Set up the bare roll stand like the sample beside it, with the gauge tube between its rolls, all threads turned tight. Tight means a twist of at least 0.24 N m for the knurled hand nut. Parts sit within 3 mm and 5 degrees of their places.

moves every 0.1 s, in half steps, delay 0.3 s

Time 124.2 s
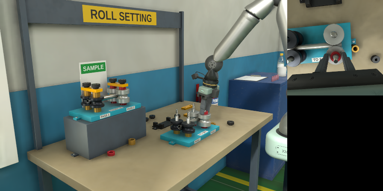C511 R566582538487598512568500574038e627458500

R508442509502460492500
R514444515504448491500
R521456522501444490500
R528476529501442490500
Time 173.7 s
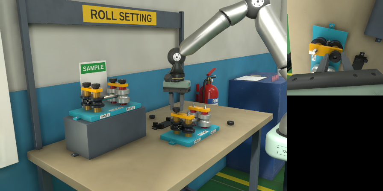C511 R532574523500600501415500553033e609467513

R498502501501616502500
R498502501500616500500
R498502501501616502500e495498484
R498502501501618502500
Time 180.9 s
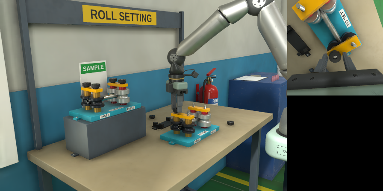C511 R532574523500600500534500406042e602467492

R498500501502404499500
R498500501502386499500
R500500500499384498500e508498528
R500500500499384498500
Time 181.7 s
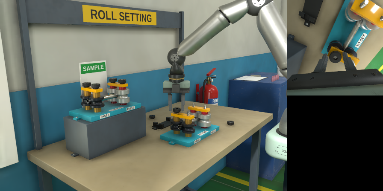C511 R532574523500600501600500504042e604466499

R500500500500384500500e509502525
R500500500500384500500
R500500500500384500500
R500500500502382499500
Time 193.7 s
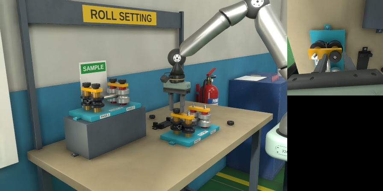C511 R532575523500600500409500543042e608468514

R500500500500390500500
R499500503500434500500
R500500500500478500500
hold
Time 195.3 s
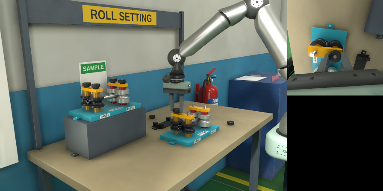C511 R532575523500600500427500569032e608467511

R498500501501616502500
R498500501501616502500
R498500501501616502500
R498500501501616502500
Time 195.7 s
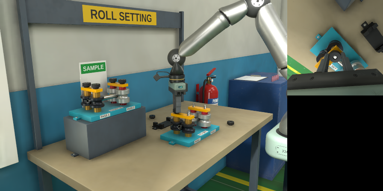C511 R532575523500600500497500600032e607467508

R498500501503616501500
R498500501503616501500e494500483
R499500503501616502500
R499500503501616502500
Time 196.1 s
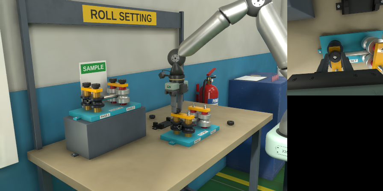C511 R532575522500600500582500557032e605466501

R499500503501616502500
R499500503501616502500
R501500502501616502500
R501500502501616502500e494500483
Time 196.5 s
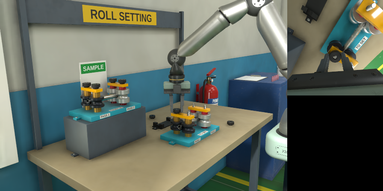C511 R532575522500600500596500472032e603466497

R501500502501608502510
R501500502501568502500
hold
hold
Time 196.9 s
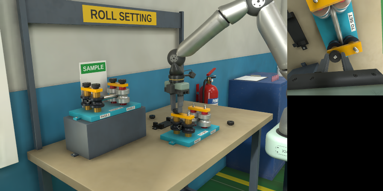C511 R532575523500600500549500413033e602467493

R500500500500492500500
R500500500500458500500
R500500500502420499500
R500500500502402499500
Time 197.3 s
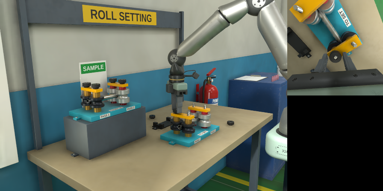C511 R532575523499600500532501405042e601467492

R499500498499400498500
R500500500499400498500e508500523
R500502500500400500500
R500500500500400500500
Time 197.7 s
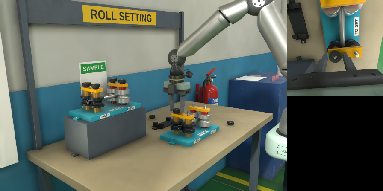C511 R532575523500600501585500447042e603466495

R500500500500400500500
R500500500500400500500
R500500500501400497500
R500500500501400497500e506502525
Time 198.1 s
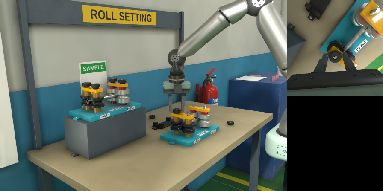C511 R532575523500600501599500512042e604466498

R500500500500408500500
R501500502500442500500
hold
hold
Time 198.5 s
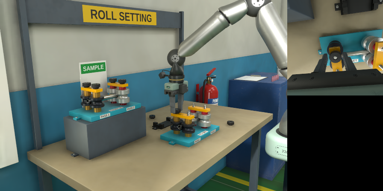C511 R532575523500600501557499582042e605466504

hold
R500500500500504500460
R500500500500512500460
R500500500500544500468
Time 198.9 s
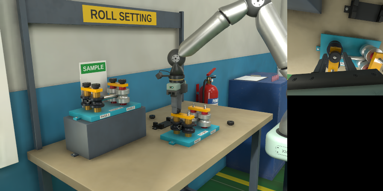C511 R532575523500600501550499587042e605467504

R500500500500578500500
R500500500499592503500
R500500500499592503500
R500500500500572500500
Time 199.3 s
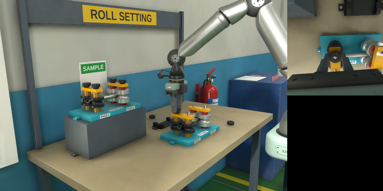C511 R532575523500600501569499573032e605466503

R500500500500552500500
R500500500498542501500
R500500500498540501500
R500500500501540502500
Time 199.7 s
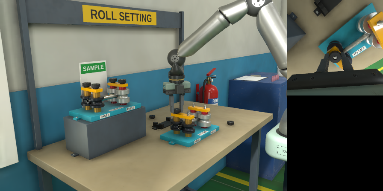C511 R532575523500600501599500516032e604466499

R500500500501540502500
R500500500500540500500e500500500
R500500500500540500500
R500500500500500500500
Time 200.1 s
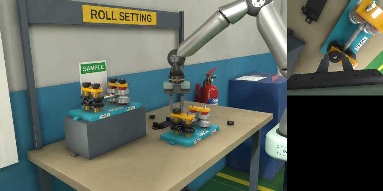C511 R532575523500600501599500485032e603466497

hold
hold
hold
hold
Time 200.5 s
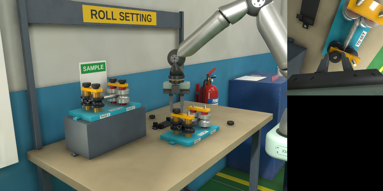C511 R532575523500600501597500477032e603466497

R500500500500500500500
R499500498498512501500
R499500498498530501500
R499500498498544501500
R499500498500550500500
R500500500500554500500
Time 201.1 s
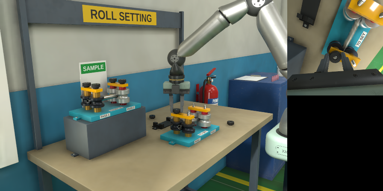C511 R532575523500600501597500475032e603466497

R500500500500554500500
R501500502500546500500
R500500500500538500500
R500500500500522500500
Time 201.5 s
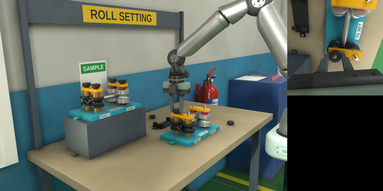C511 R532575522500600500579500439033e602467494

hold
hold
R500500500500504500510
hold
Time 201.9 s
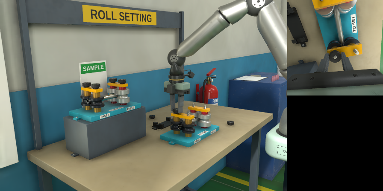C511 R532575523500600500565500424032e602467493

hold
hold
R500496500500500500500
R499478503500496500500
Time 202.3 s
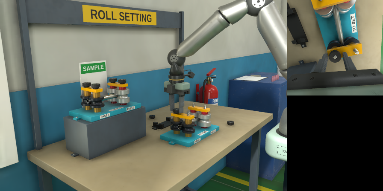C511 R532575522500600500564500423042e602467493

R499454506500490500500
R493432523500472500500
R487422544500450500500
R481442560500434500500
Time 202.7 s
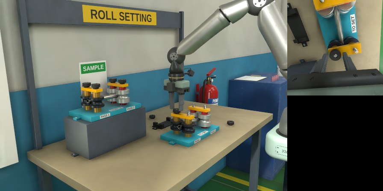C511 R532570523500600500566500425042e604465493

R478470569500424500500
R476492574500422500500
R476502577500420500500e472526553
R477512576500420500500e473530558
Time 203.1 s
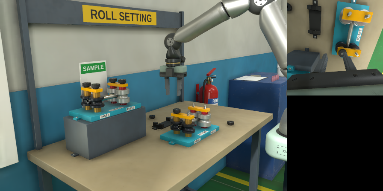C511 R529558533500600500590500457042e606465496

R477520576500422500500e472532556
R477524572500422500500e472536553
R477526572500420500503e474538557
R477530572501420502500e477542557
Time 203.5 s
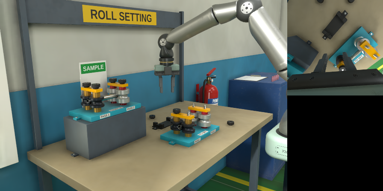C511 R523560552500600500597500523042e598473510

R478532569501422502500e479546556
R479534568500422500500
R479536568500420500500
R478542566501420502500
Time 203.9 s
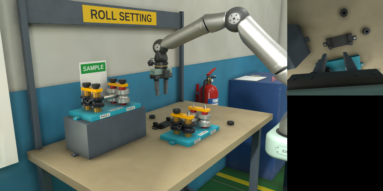C511 R517566568500600500567500575045e592482523

R480544565501422502500
R479552568501424502500
R479560571500428500500
R480568562500446500500
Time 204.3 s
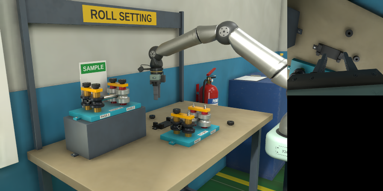C511 R512575583500600500512500599045e587496535

R483570551501468502500
R490558533503486501500
R495542515
R498522504
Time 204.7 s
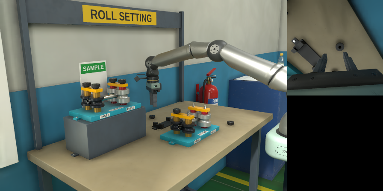C511 R508587595500600499473501596045e582511543

hold
hold
hold
R499520498
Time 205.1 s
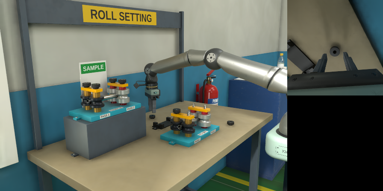C511 R507595598500600500470500595045e579520546

R501538497
R501540497
R500528500
R500516500
R500506500
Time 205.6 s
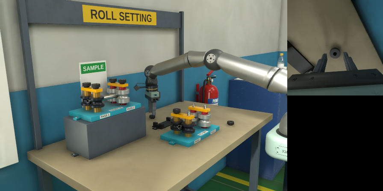C511 R507599598500600500470500595045e579522546

hold
R500500500498500501460
R500500500498500501460
R500500500500500500463
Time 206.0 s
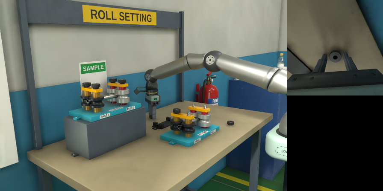C511 R507603598500600500470500595045e579523547

hold
hold
hold
R504478495500496500500
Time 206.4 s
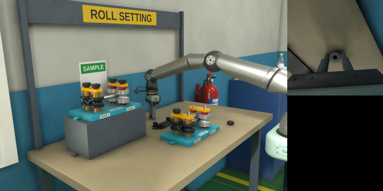C511 R507603598500600500470500595033e579523547

R513454487500490500500
R532438468500474500500
R547436451500454500500e555392486
R554440444500442500500e562398486
